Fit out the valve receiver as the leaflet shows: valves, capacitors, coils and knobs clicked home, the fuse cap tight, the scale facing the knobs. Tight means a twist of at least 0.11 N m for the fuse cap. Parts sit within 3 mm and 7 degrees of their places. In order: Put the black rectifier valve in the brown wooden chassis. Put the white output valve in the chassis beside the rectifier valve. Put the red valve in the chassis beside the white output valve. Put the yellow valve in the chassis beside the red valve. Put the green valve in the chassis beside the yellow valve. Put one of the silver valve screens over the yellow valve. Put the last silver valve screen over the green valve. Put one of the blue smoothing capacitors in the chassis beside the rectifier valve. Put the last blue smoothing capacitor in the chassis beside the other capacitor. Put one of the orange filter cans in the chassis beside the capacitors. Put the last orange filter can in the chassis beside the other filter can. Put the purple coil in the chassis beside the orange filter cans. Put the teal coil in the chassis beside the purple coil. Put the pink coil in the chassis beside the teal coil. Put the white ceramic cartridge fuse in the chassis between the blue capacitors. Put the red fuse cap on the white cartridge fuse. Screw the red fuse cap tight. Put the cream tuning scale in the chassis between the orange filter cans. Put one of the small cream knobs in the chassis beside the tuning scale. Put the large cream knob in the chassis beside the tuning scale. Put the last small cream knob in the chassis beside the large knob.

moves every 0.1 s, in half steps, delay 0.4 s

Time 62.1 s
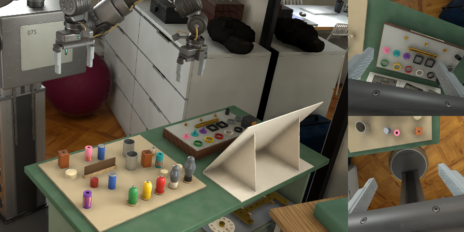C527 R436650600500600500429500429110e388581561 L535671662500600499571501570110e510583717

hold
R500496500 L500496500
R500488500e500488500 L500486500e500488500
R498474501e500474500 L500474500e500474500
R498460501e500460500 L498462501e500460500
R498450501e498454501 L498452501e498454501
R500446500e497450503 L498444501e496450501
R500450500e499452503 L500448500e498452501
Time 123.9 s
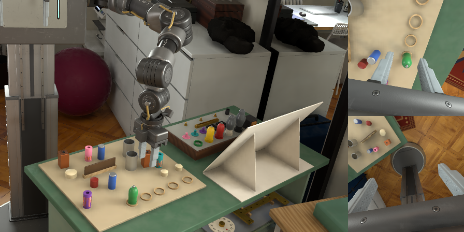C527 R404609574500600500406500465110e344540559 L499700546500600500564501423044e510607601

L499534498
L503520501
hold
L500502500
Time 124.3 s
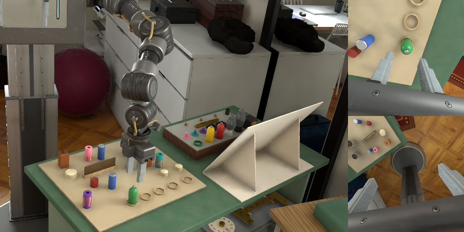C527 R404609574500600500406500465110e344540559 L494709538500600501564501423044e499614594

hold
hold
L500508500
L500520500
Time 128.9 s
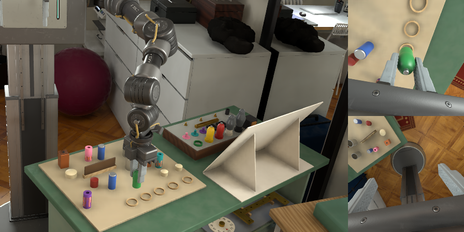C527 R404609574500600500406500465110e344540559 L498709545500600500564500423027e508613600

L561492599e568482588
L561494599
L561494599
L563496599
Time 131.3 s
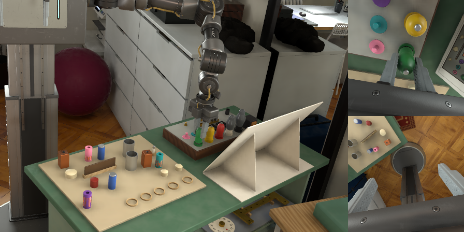C527 R404609574500600500406500465110e344540559 L549712624500600500564500423027e545608674

L498512501
L498514501
L498516501
L498520501
L498522501
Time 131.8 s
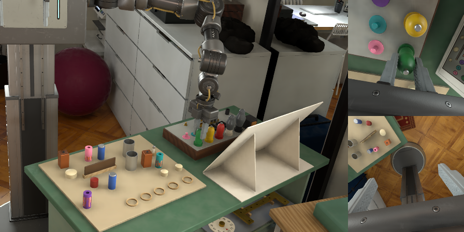C527 R404609574500600500406500465110e344540559 L549714624500600500564500423027e545608673

L498518501
hold
L498510501
L498502501
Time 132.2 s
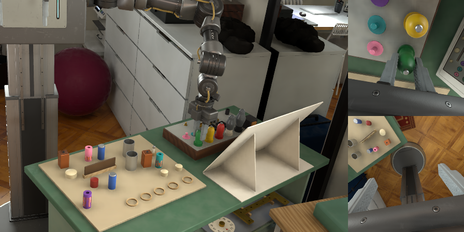C527 R404609574500600500406500465110e344540559 L549715624501600500564499423028e545609673

hold
L498500501
hold
hold
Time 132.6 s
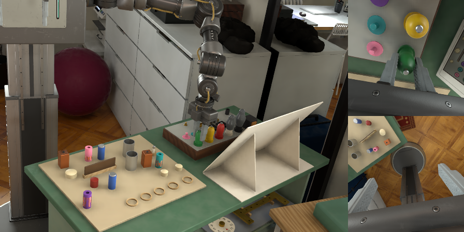C527 R404609574500600500406500465110e344540559 L549715624501600500564499423027e545609673

hold
L498498501
L498496501
hold
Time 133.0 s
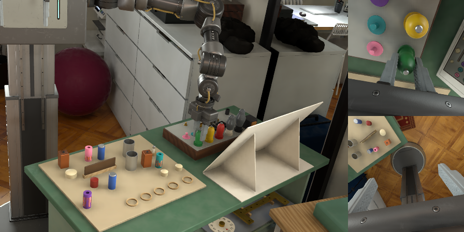C527 R404609574500600500406500465110e344540559 L549715624500600500564500423027e545609673

hold
L498496501500500500514
L498496501500500500512
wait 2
L500498500
L500490500
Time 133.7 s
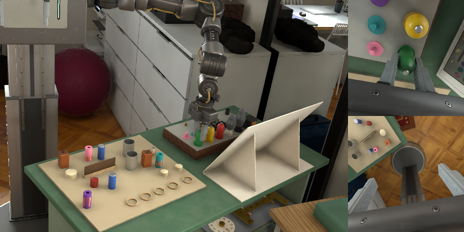C527 R404609574500600500406500465110e344540559 L549715624500600500564500423039e545609673

L499476498
L495454498
L489436493
L474438486
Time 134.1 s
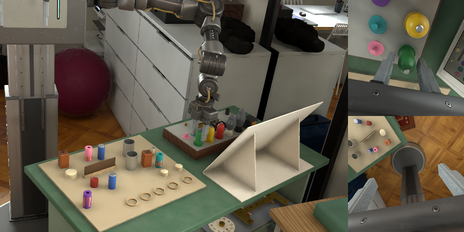C527 R404609574500600500406500465110e344540559 L549714624500600500564500423039e545608674

L459450474502500499517
L437470461e501484461
L422486449
L412496442
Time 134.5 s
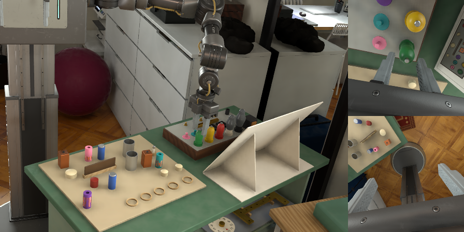C527 R404609574500600500406500465110e344540559 L548704623500600499564499423039e545605677

L405498441
L405502442
L405504442
L405506441e477504404
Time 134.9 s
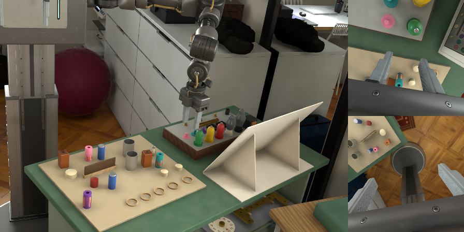C527 R404609574500600500406500465110e344540559 L534699615501600500564500423057e545603666

L405508442e469506401
L407514442e463512401
L408520444e457518403
L421526450e458522417
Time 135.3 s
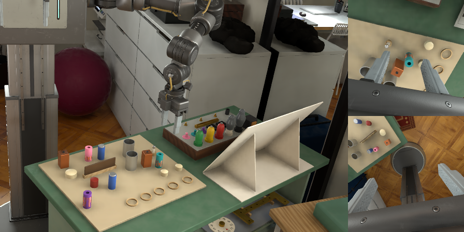C527 R404609574500600500406500465110e344540559 L515699603501600500564500423056e541604647

L434532458498500501500e462528435
L456542473e469530454
L479544488
L492538496
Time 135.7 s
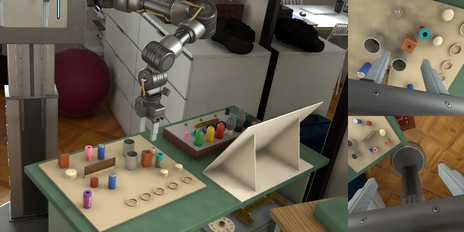C527 R404609574500600500406500465110e344540559 L496703591500600501564500423056e533607628

L498526501
L501512502
hold
L500500500
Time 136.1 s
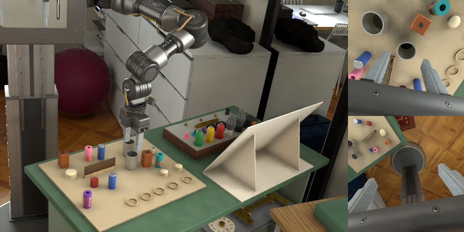C527 R404609574500600500406500465110e344540559 L488711586500600500564500423056e528613622

hold
hold
L503510501
L505522502
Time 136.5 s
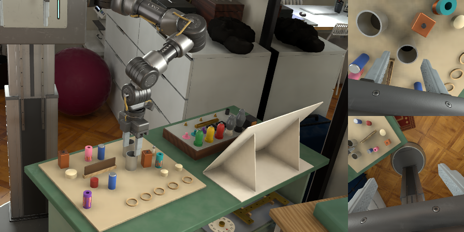C527 R404609574500600500406500465110e344540559 L488713587500600500564500423056e528614622

L505534502
L503540503
L500534500
L500522500
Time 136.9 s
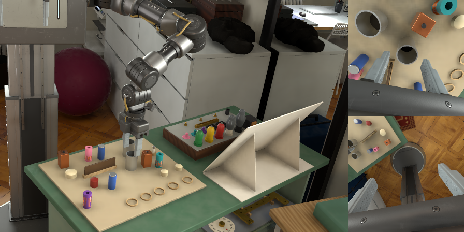C527 R404609574500600500406500465110e344540559 L489715587500600500564500423056e528616622

L500510500
hold
hold
L500498500500500500460
